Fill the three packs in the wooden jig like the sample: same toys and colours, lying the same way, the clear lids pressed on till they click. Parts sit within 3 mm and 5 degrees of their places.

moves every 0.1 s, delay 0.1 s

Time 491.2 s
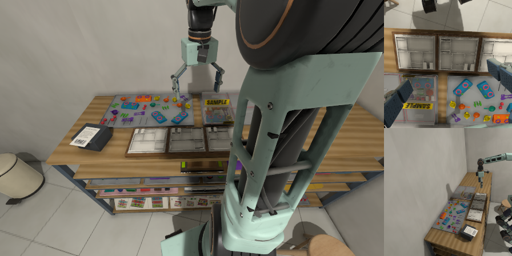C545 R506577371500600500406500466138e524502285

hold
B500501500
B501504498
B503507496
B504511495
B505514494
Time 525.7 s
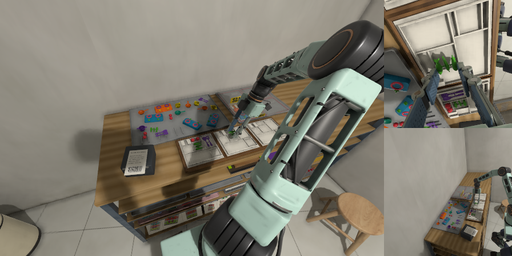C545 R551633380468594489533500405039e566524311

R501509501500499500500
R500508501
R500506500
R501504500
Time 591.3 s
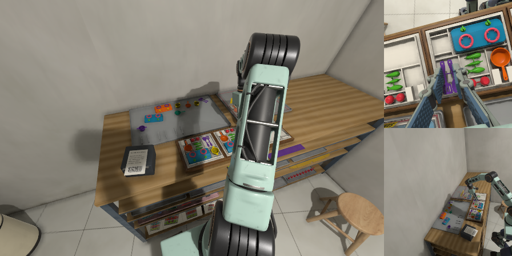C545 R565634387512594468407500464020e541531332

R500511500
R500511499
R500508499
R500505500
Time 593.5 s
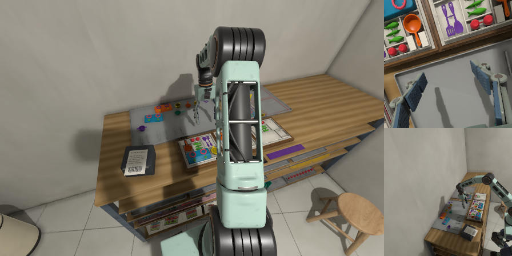C545 R513632402507599486404503472104e519528331

R438500518508503503500
R438500518508504503500
R436500518508504503500
R437501518508503503500
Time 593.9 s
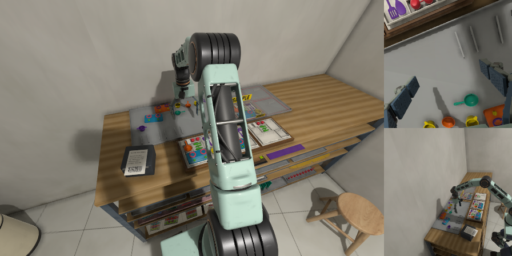C545 R489632408504600496403503477118e511531333

R439500518508503503500
R438500518508503503500
R439504517507502503500
R446509516506502502500
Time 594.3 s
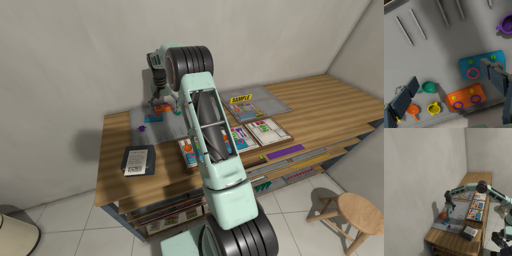C545 R461632416500600507402501482118e498538335

R464514512505501502500
R481517506503501502500
R494510503
R499503501
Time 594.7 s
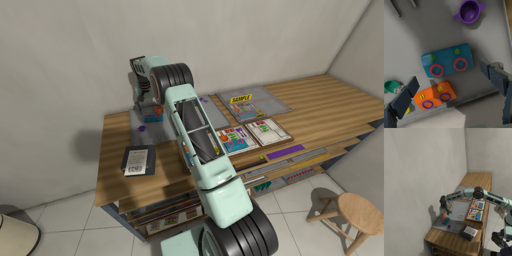C545 R443638421498599513401500485118e488549338

hold
hold
R501506500
R501512499
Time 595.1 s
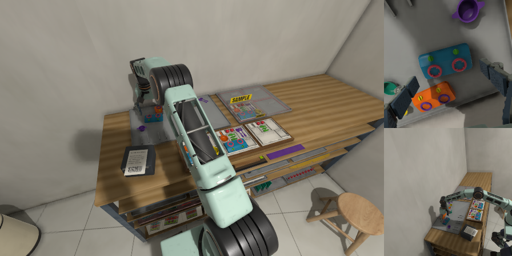C545 R443638421498599514401500485118e488549338

R501513499
R501508500
R501506500
R500504500
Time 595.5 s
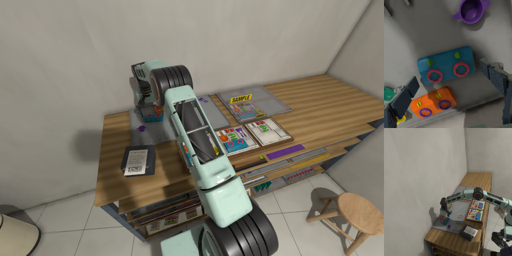C545 R444643421498599513401500485118e488550338

R500502500
hold
R500500500501500500482
hold
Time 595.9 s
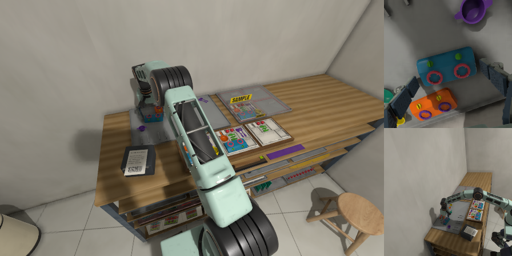C545 R444644421498599514401500485118e488550338

hold
hold
hold
hold
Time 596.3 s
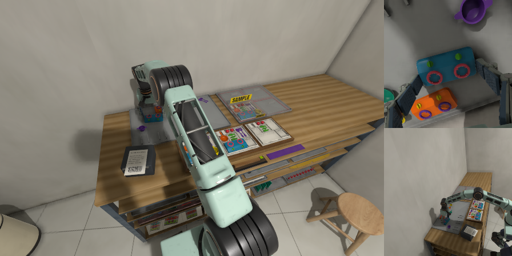C545 R444644421498599514401500485106e488549338

hold
R500500500500500500490
hold
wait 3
R500489500
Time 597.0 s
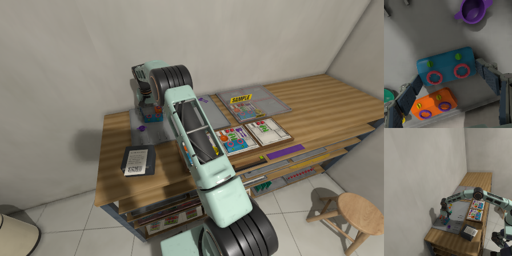C545 R444644421498599514401500485106e488549338

R503477500
R516473496500499500500
R532477492499499500500
R549485488499499500500
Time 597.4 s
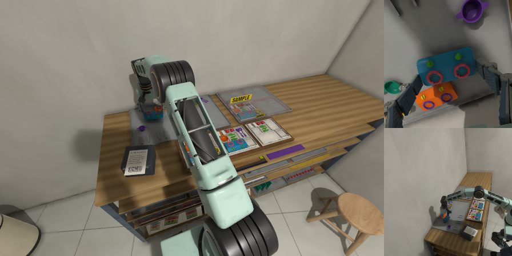C545 R447636420498599515401500484106e490544336

R560494485499498500500e537466486
R563499483e538470486
R564500483499498499500
R564500483499498499500
